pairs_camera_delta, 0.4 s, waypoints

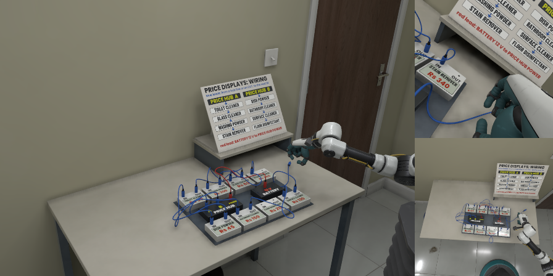R 372 102 1679, -15 86 49, -60 -48 64, 9, tips 17 30 106, 17 65 108, 6 43 74, -10 40 66, -22 39 60. Base. Camera 899, 2 -91 -42

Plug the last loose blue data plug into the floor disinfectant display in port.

position x=+8 y=-33 z=+117 rotation rx=+10.9 ry=-11.4 rz=-23.9 grip=+1 thumb thumb_x=+0 thumb_y=+0 thumb_z=+0 index index_x=+0 index_y=+0 index_z=+0 middle middle_x=+0 middle_y=+0 middle_z=+0 ring ring_x=+0 ring_y=+0 ring_z=+0 little little_x=+0 little_y=+0 little_z=+0 | base forward=+0 left=+0 turn_left=+0.0
